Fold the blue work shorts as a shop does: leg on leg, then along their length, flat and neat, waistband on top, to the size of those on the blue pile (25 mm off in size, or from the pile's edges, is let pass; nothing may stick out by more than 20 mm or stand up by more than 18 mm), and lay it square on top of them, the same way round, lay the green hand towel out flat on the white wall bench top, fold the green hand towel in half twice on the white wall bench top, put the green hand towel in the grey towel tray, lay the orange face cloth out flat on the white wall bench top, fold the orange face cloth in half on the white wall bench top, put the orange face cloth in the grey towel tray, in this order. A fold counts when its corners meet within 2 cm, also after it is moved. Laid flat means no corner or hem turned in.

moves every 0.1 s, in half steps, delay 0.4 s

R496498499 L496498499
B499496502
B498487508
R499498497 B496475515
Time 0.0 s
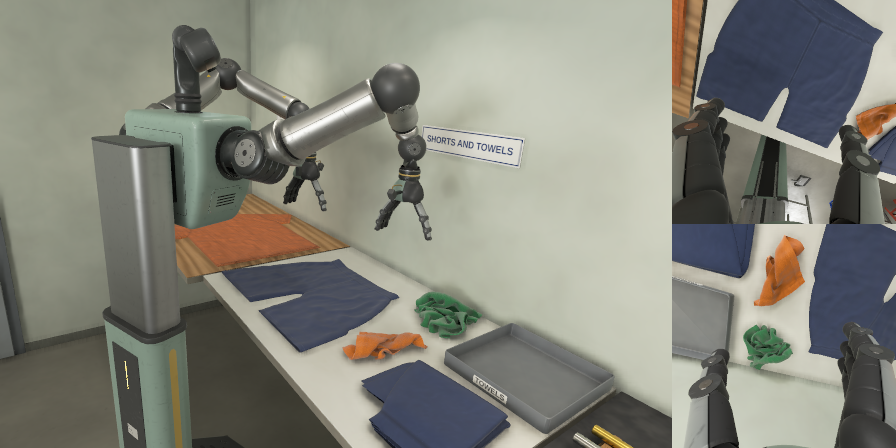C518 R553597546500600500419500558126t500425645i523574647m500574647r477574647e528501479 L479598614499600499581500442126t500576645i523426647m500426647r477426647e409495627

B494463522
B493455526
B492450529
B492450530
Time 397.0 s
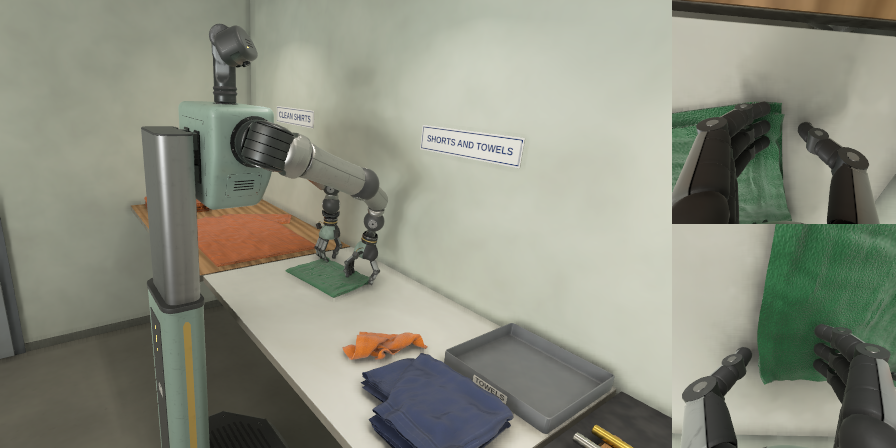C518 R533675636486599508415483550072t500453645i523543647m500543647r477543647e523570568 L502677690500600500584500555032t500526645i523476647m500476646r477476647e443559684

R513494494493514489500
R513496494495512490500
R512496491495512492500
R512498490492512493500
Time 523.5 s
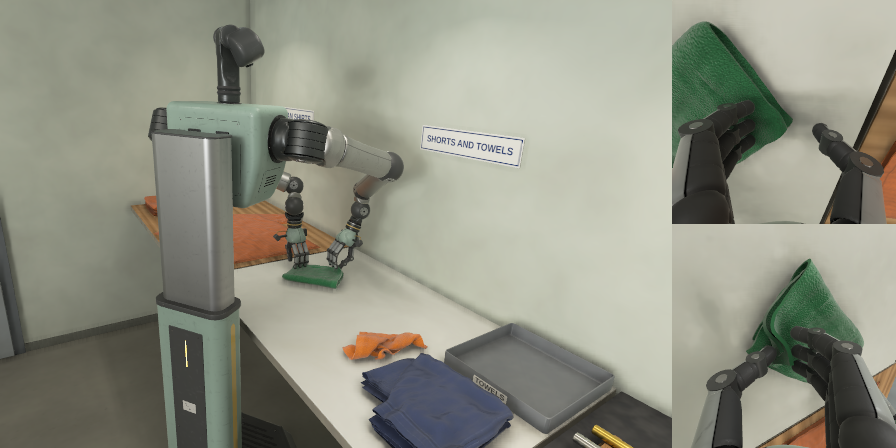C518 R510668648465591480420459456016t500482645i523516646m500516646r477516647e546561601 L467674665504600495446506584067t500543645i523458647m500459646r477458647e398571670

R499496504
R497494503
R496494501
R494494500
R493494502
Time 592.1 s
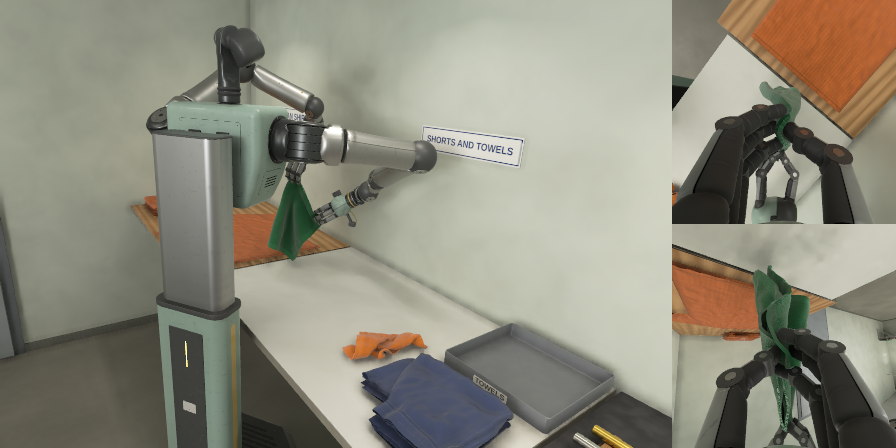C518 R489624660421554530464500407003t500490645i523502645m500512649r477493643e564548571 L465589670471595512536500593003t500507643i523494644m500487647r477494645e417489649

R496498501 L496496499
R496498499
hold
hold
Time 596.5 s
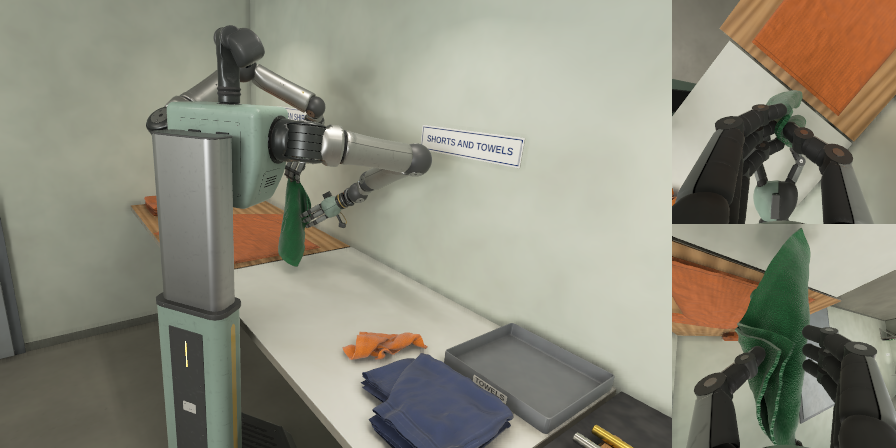C518 R481626664422554531463500407043t500469645i523529647m500529647r477529647e562551577 L464588670469594512536500593003t500507643i523494644m500487647r477495645e419488647

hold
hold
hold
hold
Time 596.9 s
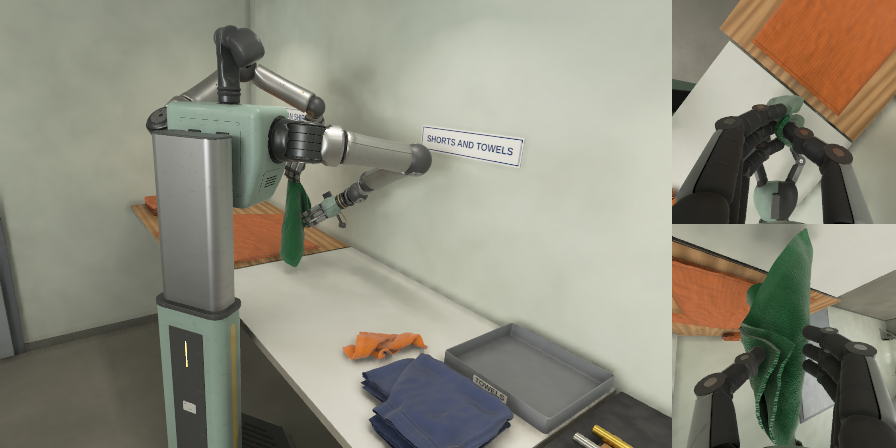C518 R481626664422554531463500407043t500469645i523529647m500529647r477529647e562551577 L464588670469594512536500593003t500507643i523494644m500487647r477495645e419488647

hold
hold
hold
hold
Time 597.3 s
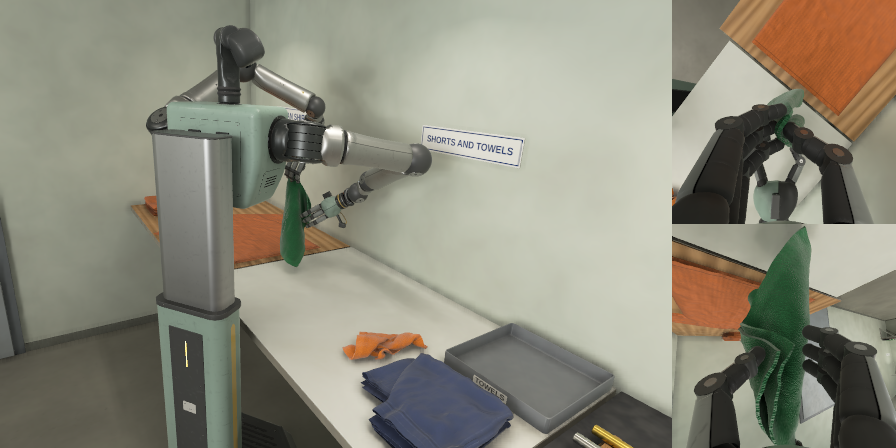C518 R481626664422554531463500407043t500469645i523529647m500529647r477529647e562551577 L464588670469594512536500593003t500507643i523494644m500487647r477495645e419488647

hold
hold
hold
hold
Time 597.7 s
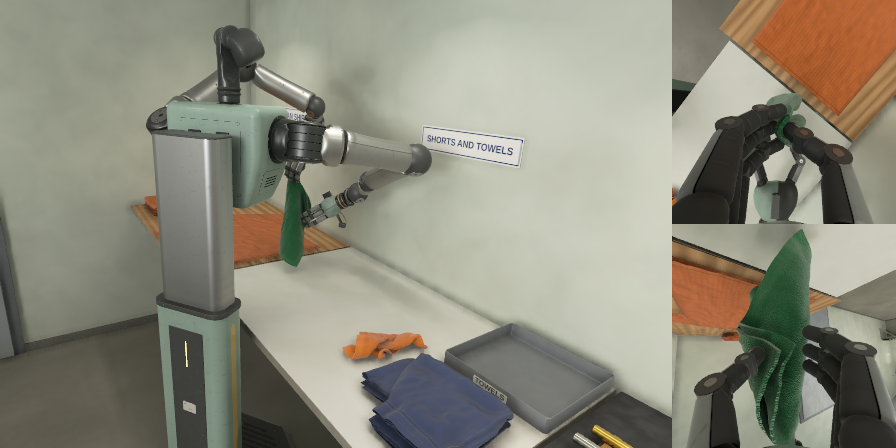C518 R481626664422554531463500407043t500469645i523529647m500529647r477529647e562551577 L464588670469594512536500593003t500507643i523494644m500487647r477495645e419488647

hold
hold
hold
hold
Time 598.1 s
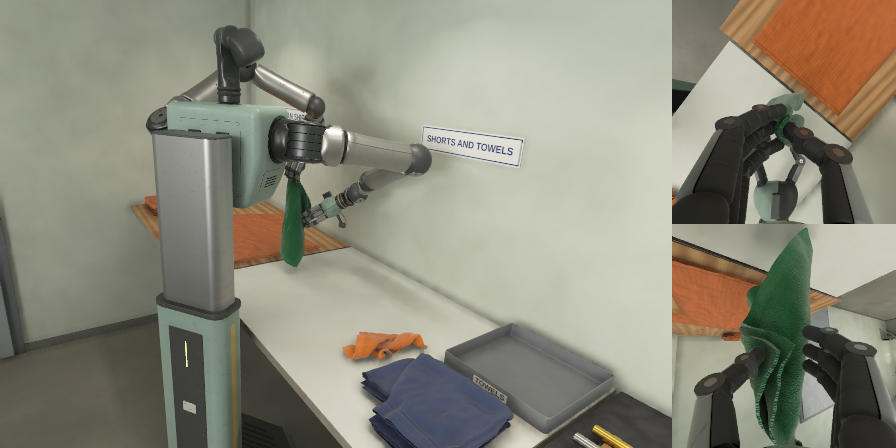C518 R481626664422554531463500407043t500469645i523529647m500529647r477529647e562551577 L464588670469594512536500593003t500507643i523494644m500487647r477495645e419488647

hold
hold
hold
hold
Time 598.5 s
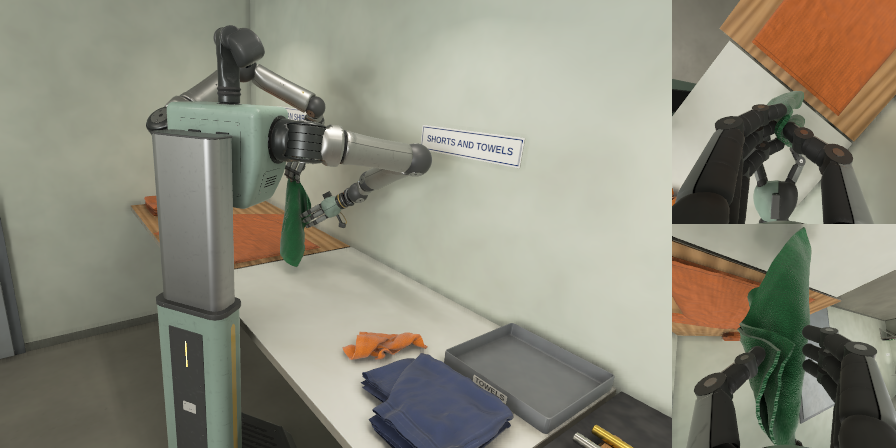C518 R481626664422554531463500407043t500469645i523529647m500529647r477529647e562551577 L464588670469594512536500593003t500507643i523494644m500487647r477495645e419488647

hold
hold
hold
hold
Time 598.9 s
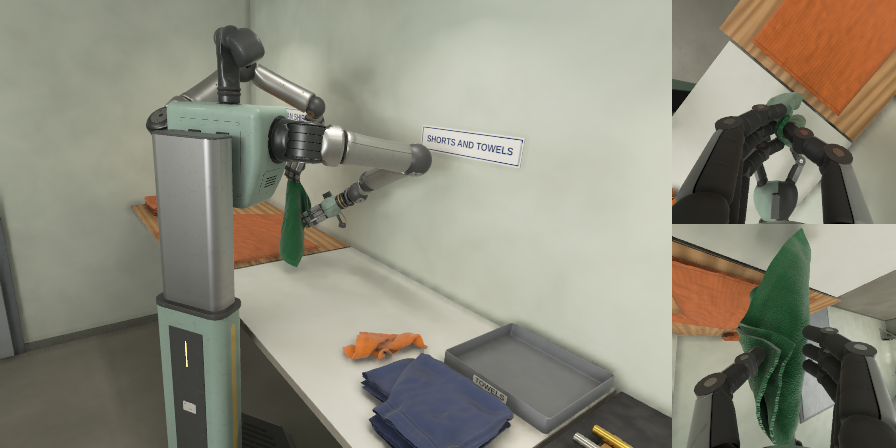C518 R481626664422554531463500407043t500469645i523529647m500529647r477529647e562551577 L464588670469594512536500593003t500507643i523494644m500487647r477495645e419488647

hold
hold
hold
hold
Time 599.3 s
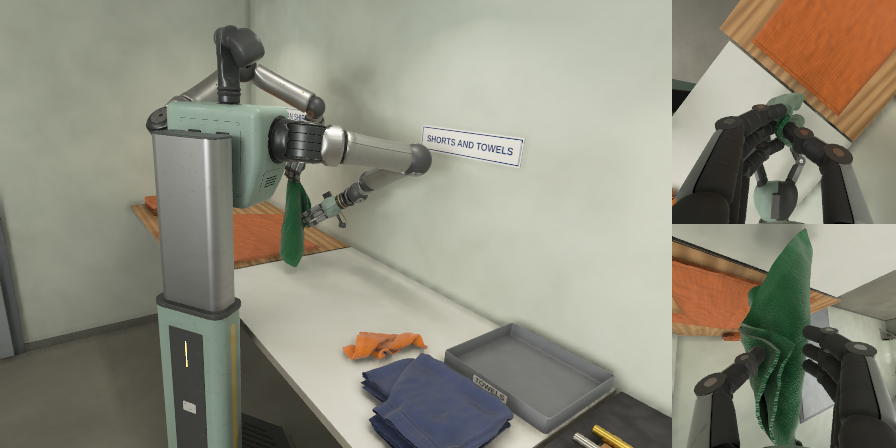C518 R481626664422554531463500407043t500469645i523529647m500529647r477529647e562551577 L464588670469594512536500593003t500507643i523494644m500487647r477495645e419488647

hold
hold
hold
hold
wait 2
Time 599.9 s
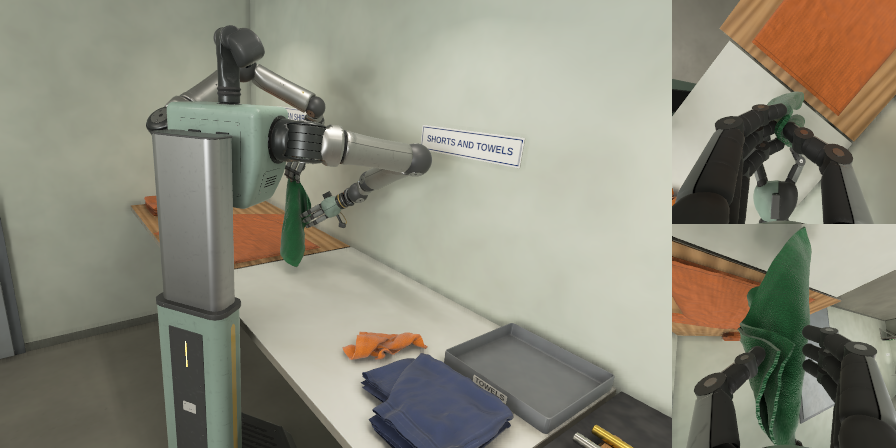C518 R481626664422554531463500407043t500469645i523529647m500529647r477529647e562551577 L464588670469594512536500593003t500507643i523494644m500487647r477495645e419488647

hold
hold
R496498499500502500500e499496502
R496498499500506500500e501496498
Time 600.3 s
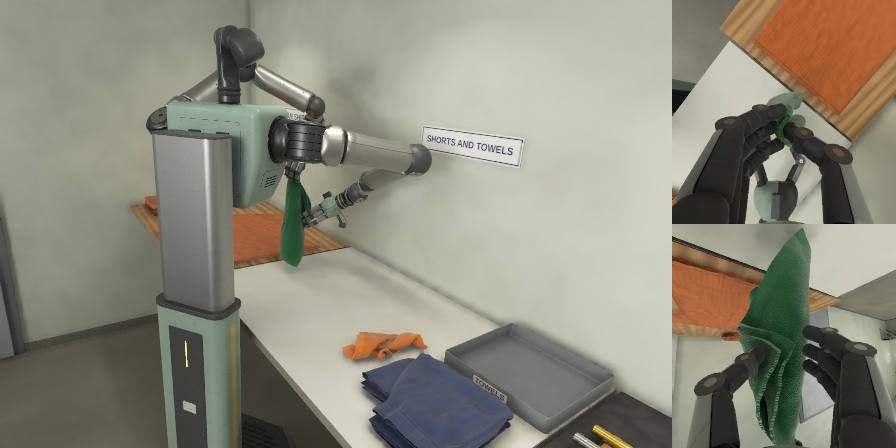C518 R481626664422554531463500407043t500469645i523529647m500529647r477529647e562551577 L464588670469594512536500593003t500507643i523494644m500487647r477495645e419488647

R496498501500510500500
R496500501500514500500
R495498502500516500500
R495498502500518500500
R493500502500520500500
R495498502500520500500
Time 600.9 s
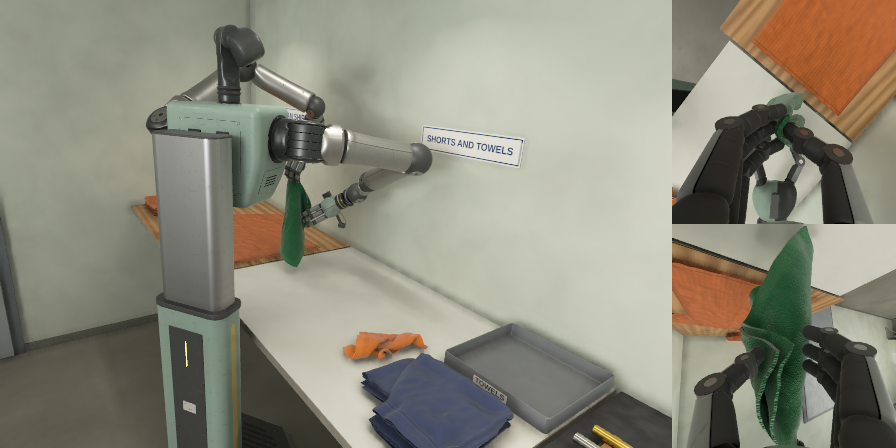C518 R480626664423554535458500409043t500469645i523529647m500529647r477529647e563551575 L464588670469594512536500593003t500507643i523494644m500487647r477495645e419488647

R497498503501518498500
R497498503503518499500
R498500506502518501500
R500500506500516500500
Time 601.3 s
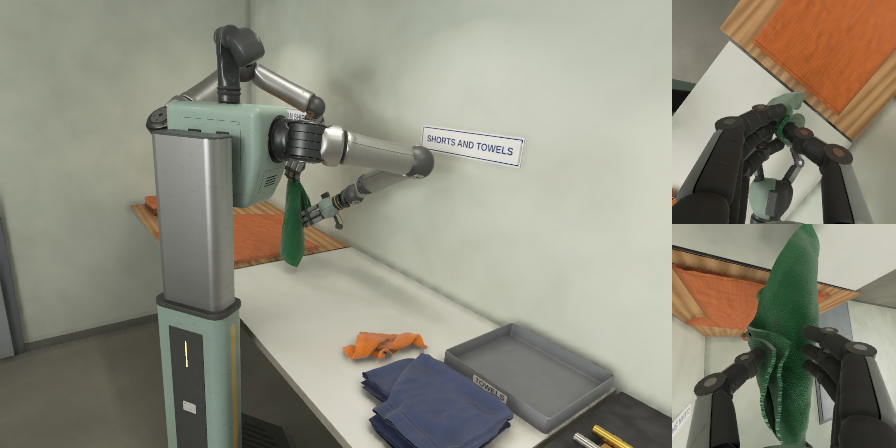C518 R480626665428554544447499415043t500469645i523529647m500529647r477529647e563552572 L464588670469594512536500593003t500507643i523494644m500487647r477495645e419488647

R502498507500514500500
R502498507500512500500
R502498505500508500500
hold
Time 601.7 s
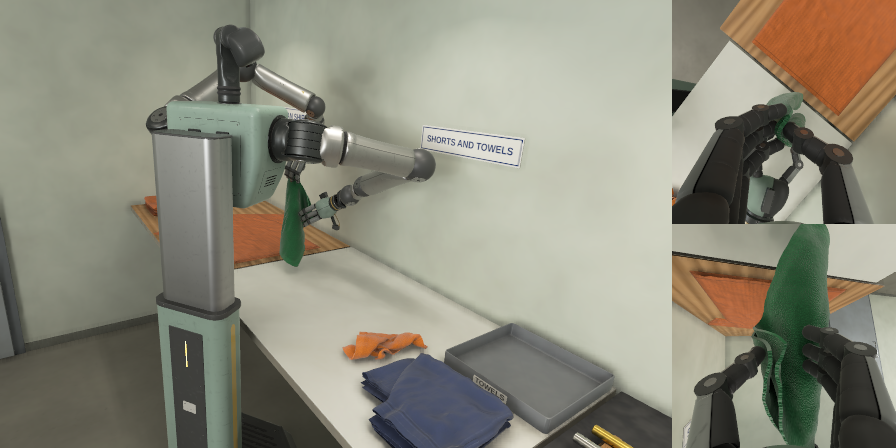C518 R480626666435554554436500423043t500469645i523529647m500529647r477529647e564554569 L464588670469594512536500593003t500507643i523494644m500487647r477495645e419488647

R498498499500502500500
R498500499
hold
hold
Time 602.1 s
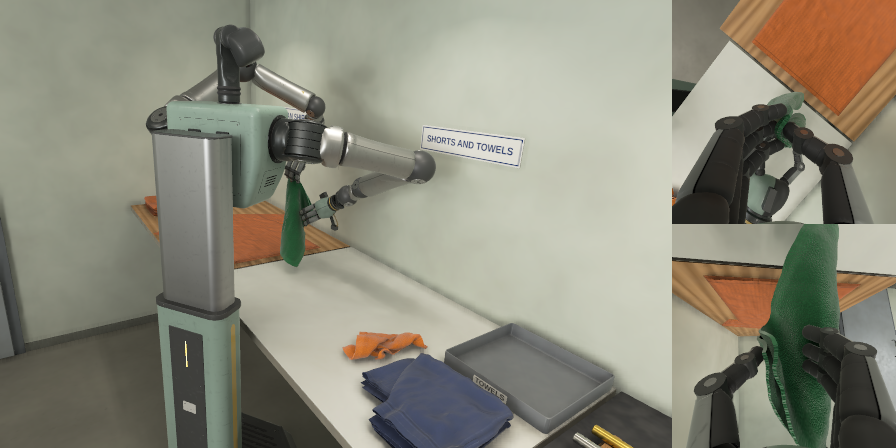C518 R481626668440554559430500429043t500469645i523529647m500529647r477529647e564555569 L464588670469594512536500593003t500507643i523494644m500487647r477495645e419488647

hold
R498498499501500498500
R497496501501498498500
R497496503503496499500
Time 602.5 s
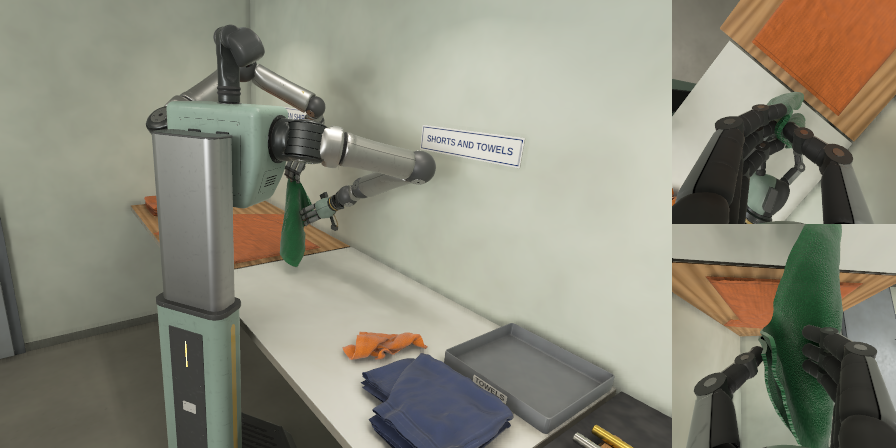C518 R482626668440554560429499430043t500469645i523529647m500529647r477529647e564555569 L464588670469594512536500593003t500507643i523494644m500487647r477495645e419488647

R497496508503492497500
R497496509503490497500
R498494512506488496500
R499494515506486494500
R498492516506484494500
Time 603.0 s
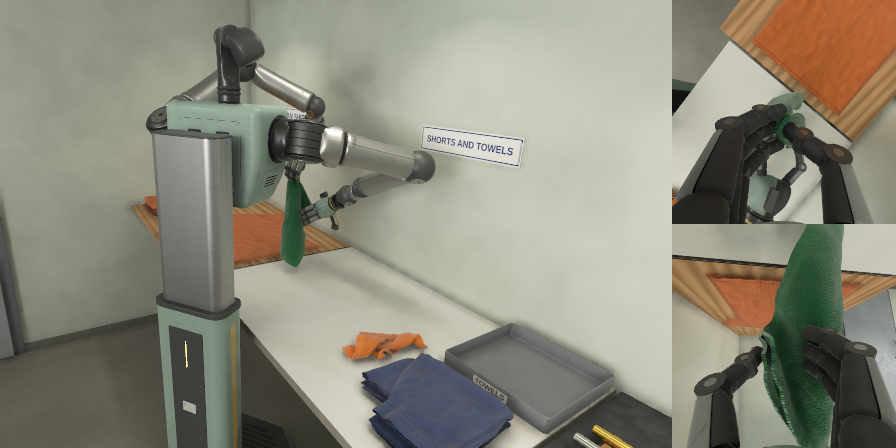C518 R482626669440554559430501428043t500469645i523529647m500529647r477529647e564555569 L464588670469594512536500593003t500507643i523494644m500487647r477495645e419488647

R500492517506484494500
R498492516506484494500
R501492515506484494500
R501492515506484494500e492486529
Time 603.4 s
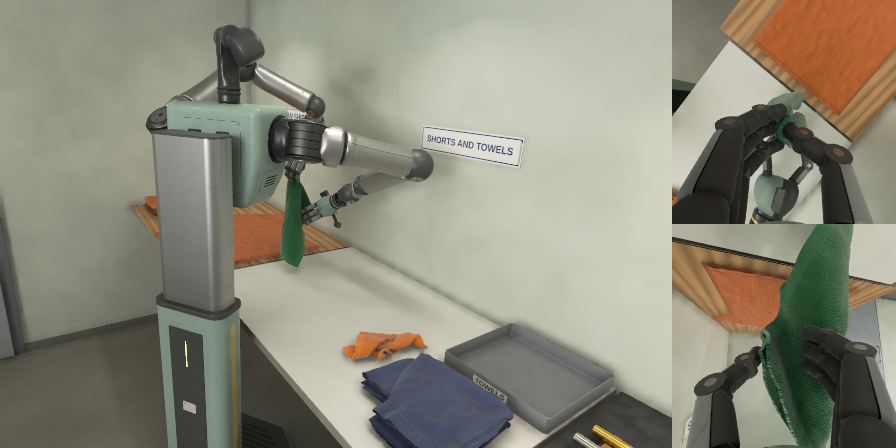C518 R482625673435554554439507421043t500469645i523529647m500529647r477529647e563554573 L464588670469594512536500593003t500507643i523494644m500487647r477495645e419488647

R500492517506482494500
R501492515508482495500
R499492515508484495500
R502490513509484493500
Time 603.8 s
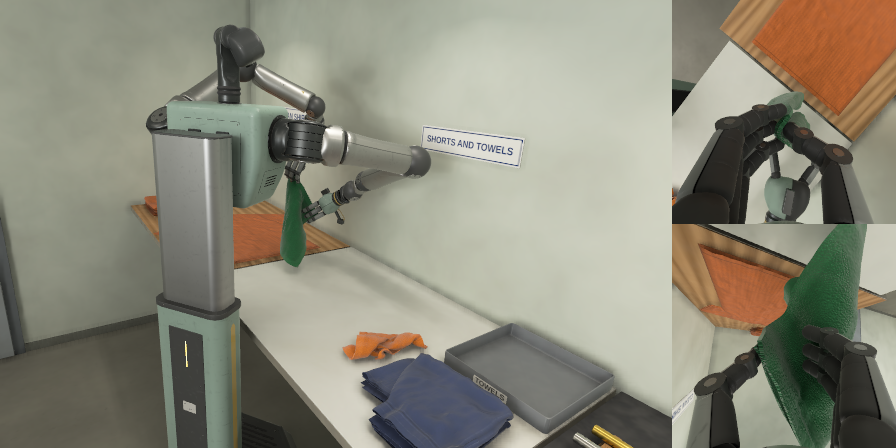C518 R482624676431554549450514414043t500469645i523529647m500529647r477529647e561552578 L464588670469594512536500593003t500507643i523494644m500487647r477495645e419488647

R502490513511482493500
R502490513510484495500
R502490513508484495500
R502490513509482493500
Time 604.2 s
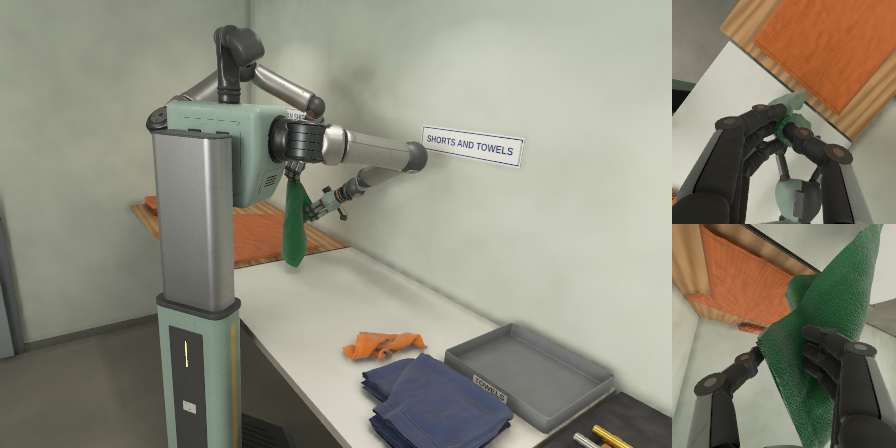C518 R483622680428554544461521410043t500469645i523529647m500529647r477529647e560550582 L464588670469594512536500593003t500507643i523494644m500487647r477495645e419488647

R502490513511482493500
R500490513510484495500
R500490511508486496500
R501490509506488496500
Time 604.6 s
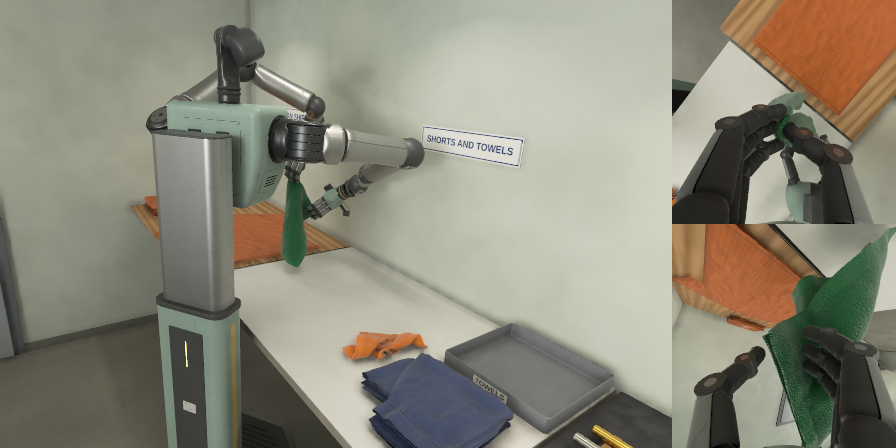C518 R484621683425554538474529408043t500469645i523529647m500529647r477529647e558548586 L464588670469594512536500593003t500507643i523494644m500487647r477495645e419488647

R502492507506490496500
R499494504506492496500
R499496502
R500498500503498499500
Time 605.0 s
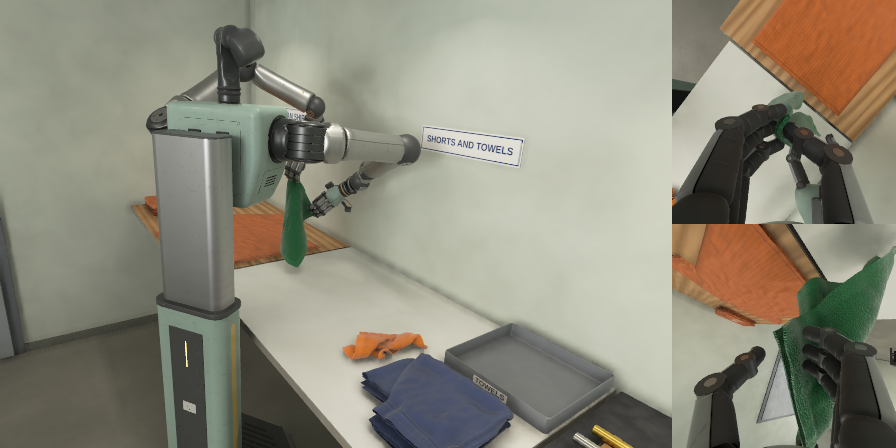C518 R485619686423555532488537408043t500469645i523529647m500529647r477529647e556545592 L464588670469594512536500593003t500507643i523494644m500487647r477495645e419488647

R498498499
hold
hold
hold
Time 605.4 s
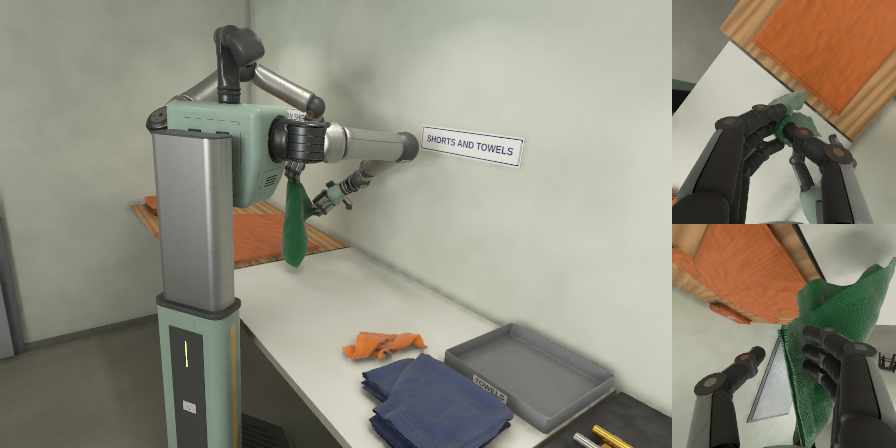C518 R485618687423555531492539408043t500469645i523529647m500529647r477529647e555544593 L464588670469594512536500593003t500507643i523494644m500487647r477495645e419488647

hold
hold
hold
hold
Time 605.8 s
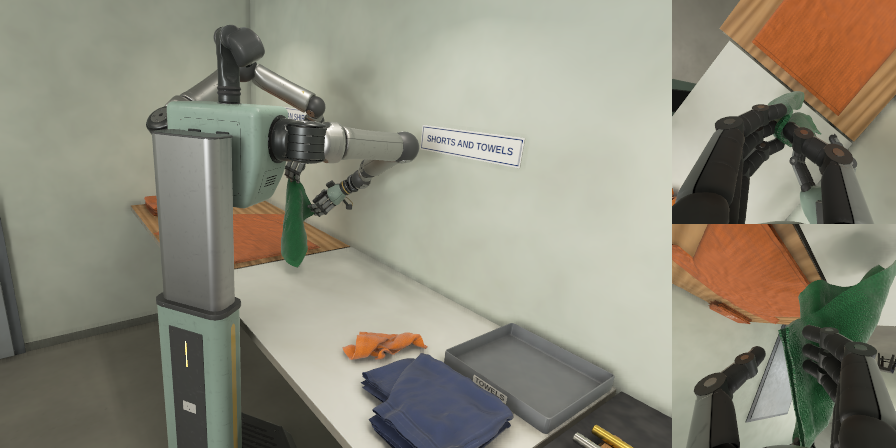C518 R485618687423555531492540409043t500469645i523529647m500529647r477529647e555544593 L464588670469594512536500593003t500507643i523494644m500487647r477495645e419488647

hold
hold
hold
hold
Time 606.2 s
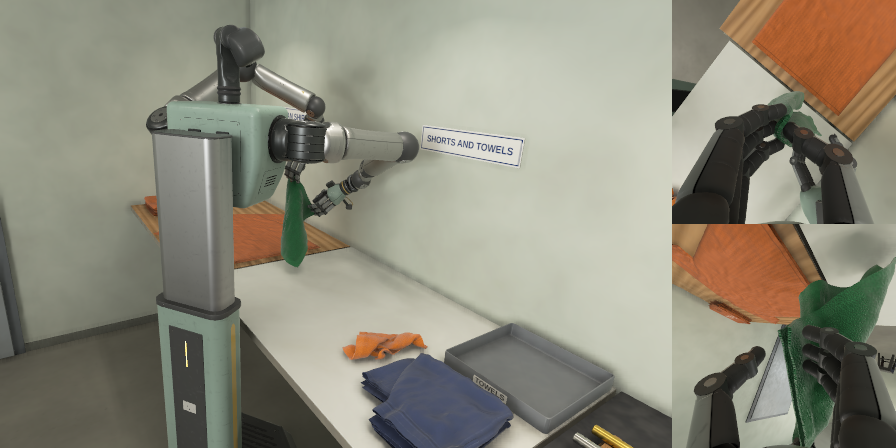C518 R485618687423555531492540409043t500469645i523529647m500529647r477529647e555544593 L464588670469594512536500593003t500507643i523494644m500487647r477495645e419488647

hold
hold
hold
hold
hold
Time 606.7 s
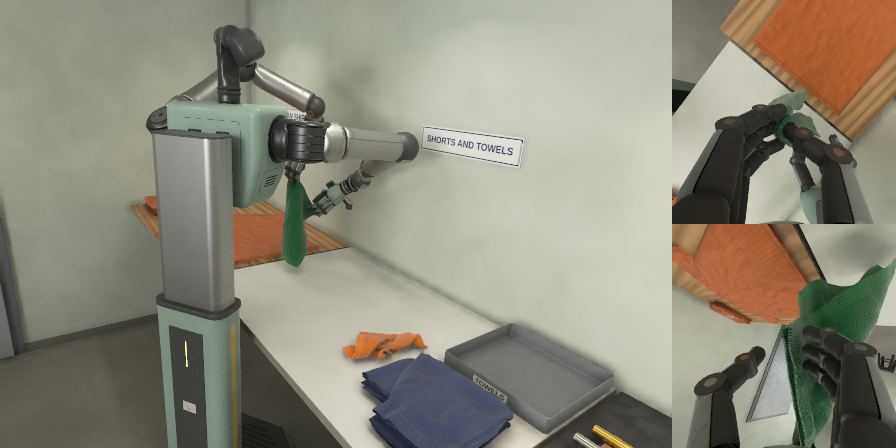C518 R485618687423555531492540409043t500469645i523529647m500529647r477529647e555544593 L464588670469594512536500593003t500507643i523494644m500487647r477495645e419488647

Rt500499500i500501500m500502500r500502500
R499498497498498499500t500495500i500505500m500505500r500505500 L496498499500502500500
R499498496t500494500i500506500m500506500r500506500 L496498499500504500500
R500498494m500505500r500505500 L497498497500506500500
R499498491499500497500i500503500 L497498497500508500500
R502496490t500498500 L497498497500510500500
R502496490496500499500 L496498499500512500500
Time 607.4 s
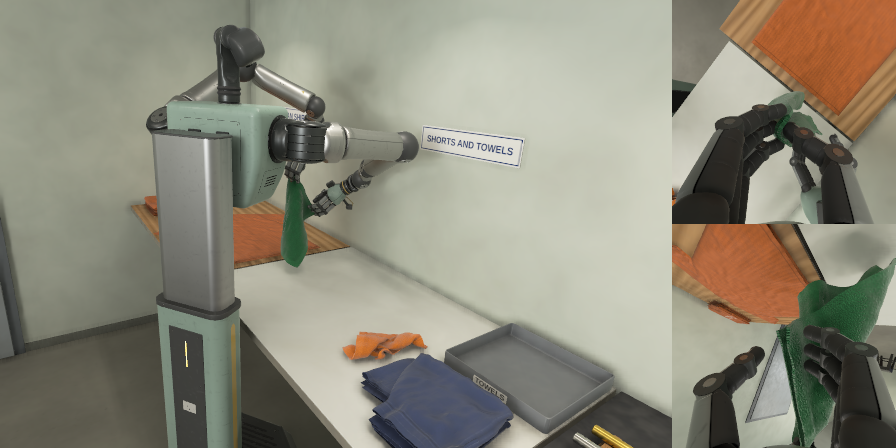C518 R486618686422556530493539408049t500466645i523533647m500533647r477533647e555544594 L464588670469594513537500593003t500507643i523494644m500487647r477495645e419488647

R504498489496500499500 L496498499500514500500
R502498488497500497500 L496498499500514500500
R502498488497498497500 L497498497500514500500
R502498488497498497500 L497498497502516501500
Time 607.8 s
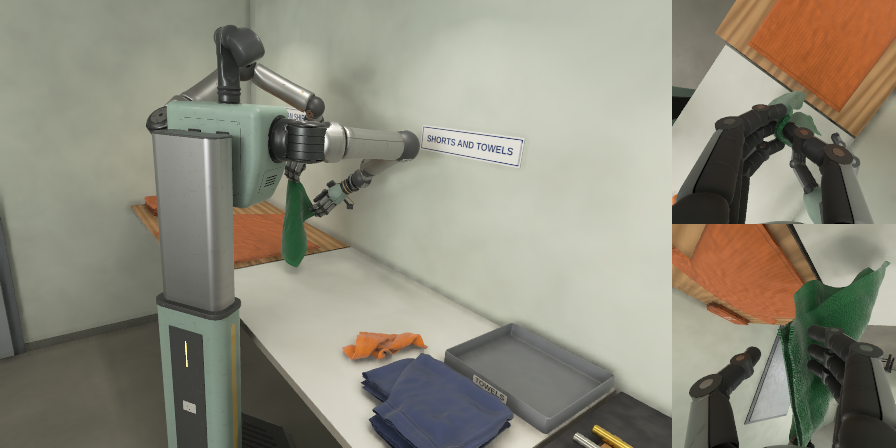C518 R486618685423557529493538408055t500463645i523535647m500535647r477535647e555543593 L464587670469594515543500590003t500507643i523494644m500487647r477495645e418488647

R504498489 L496498499500516500500
R505498487496500499500 L496498499501514498500
R505498487496500499500 L496498499501514498500
R502498488497498497500 L497498497500516500500
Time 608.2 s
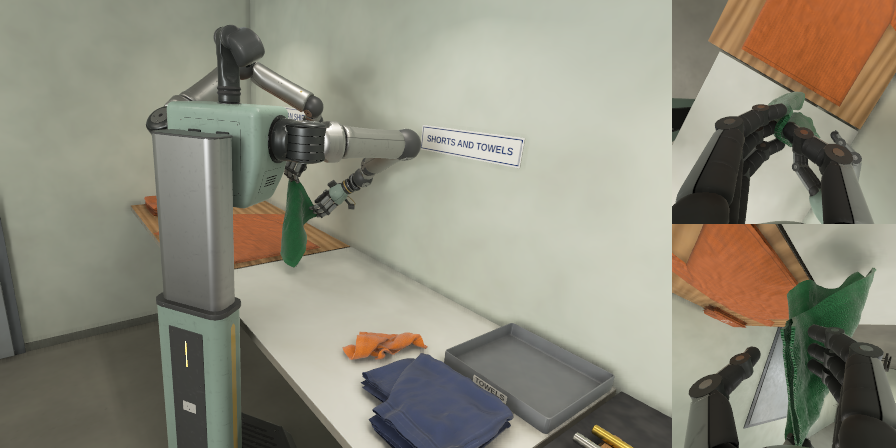C518 R488618683424559527495536407055t500463645i523535647m500536647r477535647e556542592 L464588670471594518553500585003t500507643i523494644m500487647r477495645e418486646

R502498488497498497500 L497498497500516500500
R502496488497500497500 L497498497500514500500
R505498487497500497500 L496498499500514500500
R505498487496498499500 L496498499500516500500
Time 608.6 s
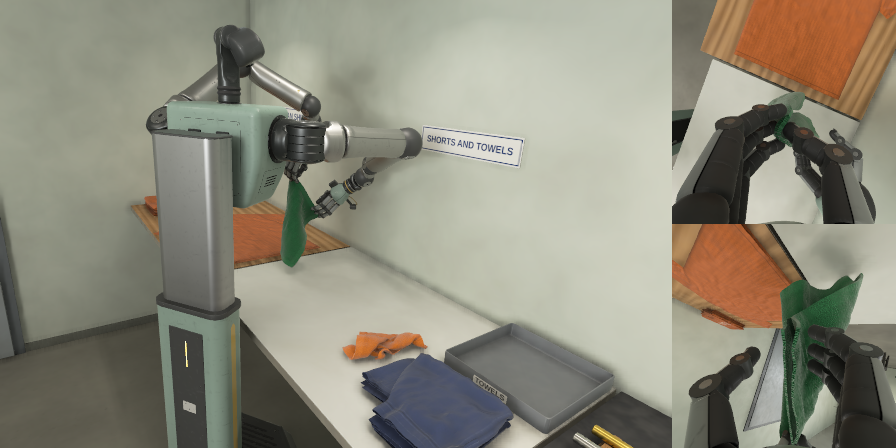C518 R489618680425561525496533406055t500463645i523535647m500536647r477535647e557540590 L464587670474594522563500577003t500507643i523494644m500487647r477496645e416485646

R502498488496498499500 L496498499500514500500
R502498488497500497500 L497498497500514500500
R502498488497500497500 L497498497500514500500
R503496491 L496496499500514500500
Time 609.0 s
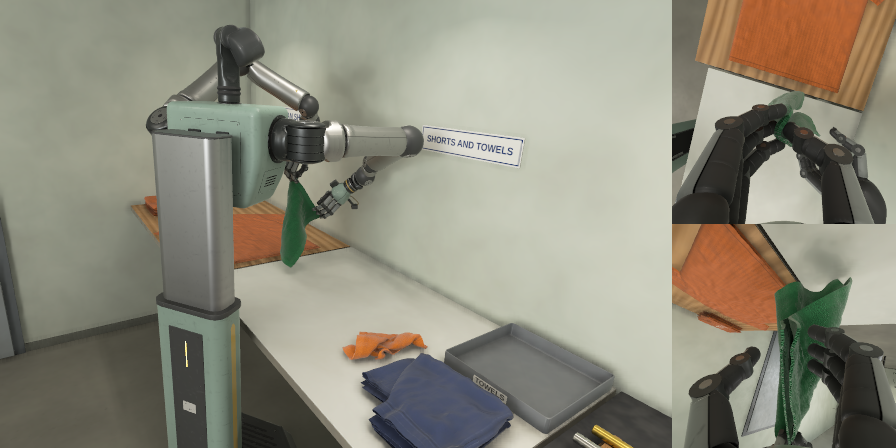C518 R491618677426563523497531405055t500463645i523535647m500536647r477535647e557539589 L464587670476594525572500569003t500507643i523494644m500487647r477496644e415483646

R503496491498500499500 L496496499500512500500
R501498492497500497500 L496498499500508500500
R498498493 L496500499500506500500
R498498495
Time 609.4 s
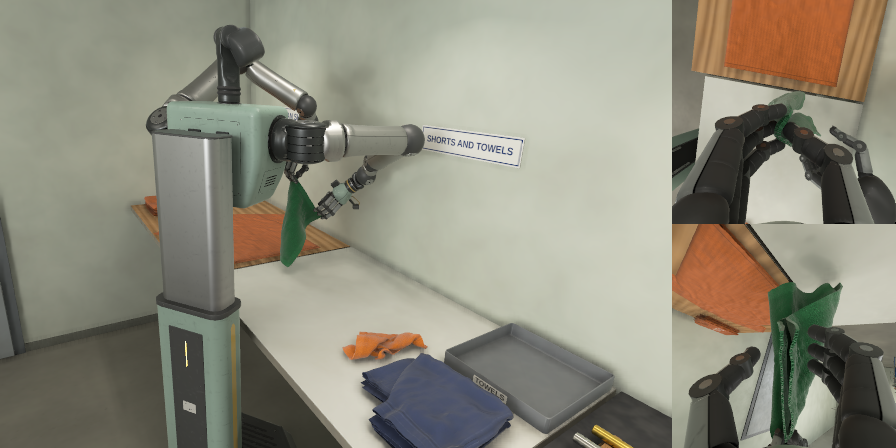C518 R492618675426564522497529404055t500463645i523535647m500536647r477535647e558538588 L464587670479594527579500561003t500507643i523494644m500487647r477496644e414482645

L496498499501504498500
hold
hold
hold
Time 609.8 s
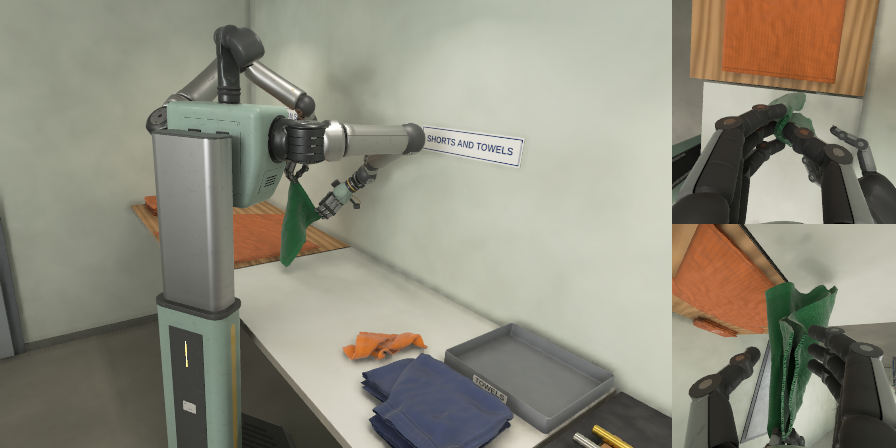C518 R492618674427565521498528404055t500463645i523535647m500536647r477535647e558537588 L464587670480594528582501558003t500507643i523494644m500487647r477496644e413482645

hold
hold
hold
hold
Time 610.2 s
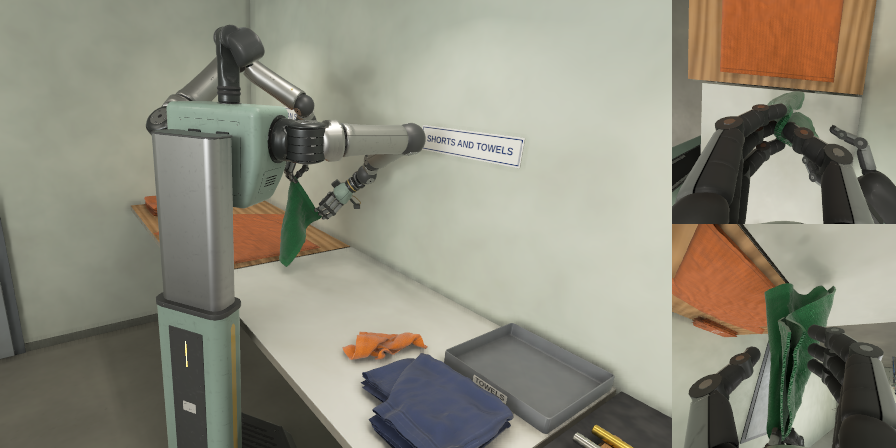C518 R492618674427565521498528404055t500463645i523535647m500536647r477535647e558537588 L464587670481594528583500556003t500507643i523494644m500487647r477496644e412481646

R497500497500498500500
R495502496
R493504495498496499500
R489504494499494497500
R487506495499494497500
R485508495499492497500
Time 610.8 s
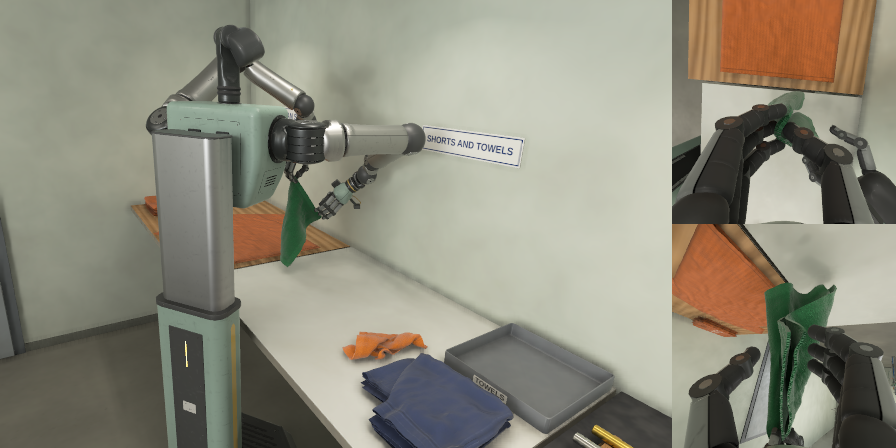C518 R492618674427565520499528404055t500463645i523535647m500536647r477535647e558537588 L464587670481594528583500557003t500507643i523494644m500487647r477496644e412481645

R487508495499490497500
R489508496499490496500
R489506496499490496500
R488506498499488497500
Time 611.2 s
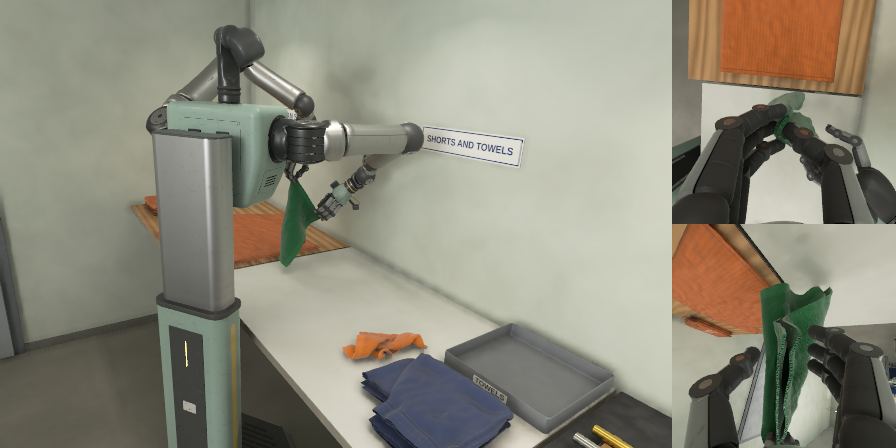C518 R491620673427566516503527404055t500463645i523535647m500536647r477535647e556537591 L464587670481594528583500557003t500507643i523494644m500487647r477496644e412481645

R487504500497486497500
R487504502498486495500
R487504502498488495500
R487504502498488495500t500502500i500498500m500498500r500498500
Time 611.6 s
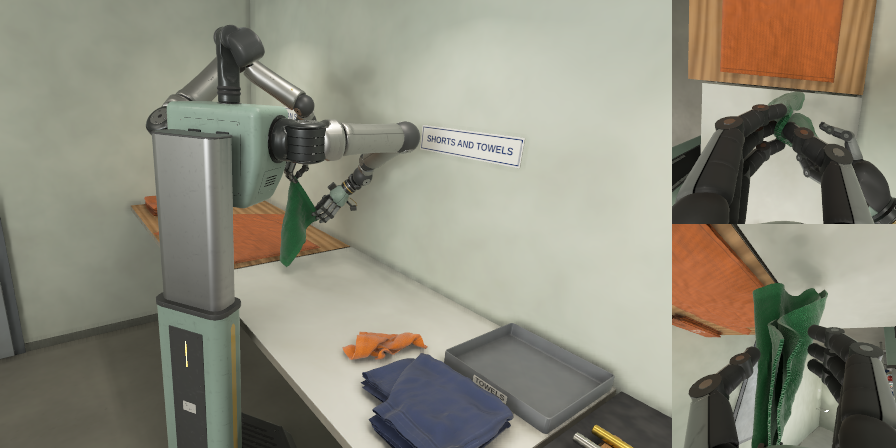C518 R489622672428568510511526404055t500463645i523535647m500536647r477535647e554536595 L464587670481594528583500557003t500507643i523494644m500487647r477496644e413481645

R490502505497486497500t500503500m500499500r500499500
R489502507497486497500t500506499i500497500m500497500r500497500
R489502507499490496500t500503500i500497500
R490500505499492496500i500498500
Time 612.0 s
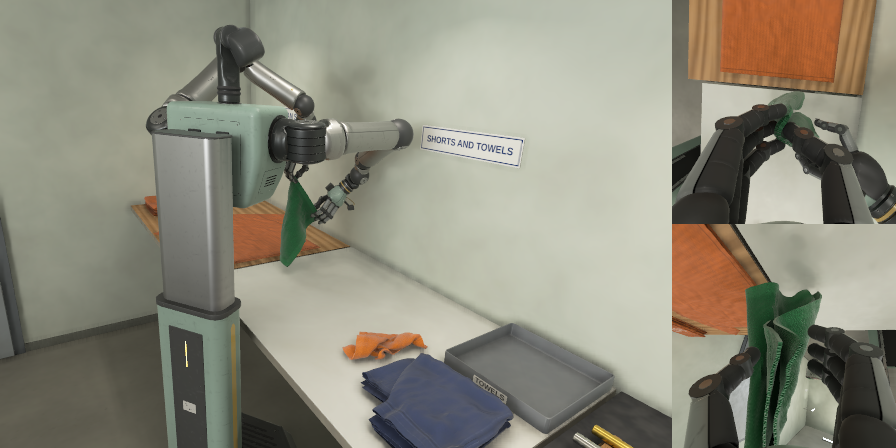C518 R486623672429570502521524405055t500463645i523535647m500536647r477535647e550535600 L464587670481594528583500557003t500507643i523494644m500487647r477496644e413481645

R493498502499494497500t500506499i500496499m500496499r500496499 L497498497
R496498501t500503500i500497500m500497500r500497500
Rt500502500i500499500m500499500r500499500
Rt500506499i500496500m500497500r500497500
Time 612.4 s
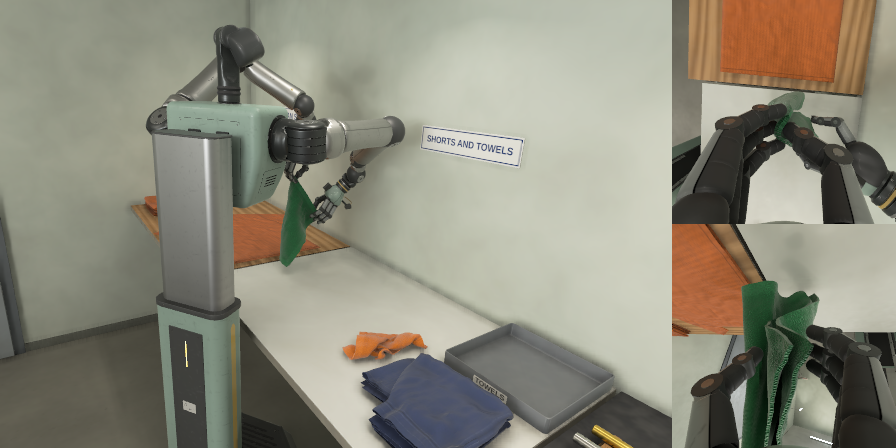C518 R485624674431572494531521407049t500467645i523533647m500533647r477533647e544533608 L464587670481594528583500557003t500507643i523494644m500487647r477496644e413481645

Rt500500501i500498500m500498500r500498500
Rt500504500i500498500m500498500r500498500
Rt500498500i500501500
Rt500501500i500498500m500499500r500499500
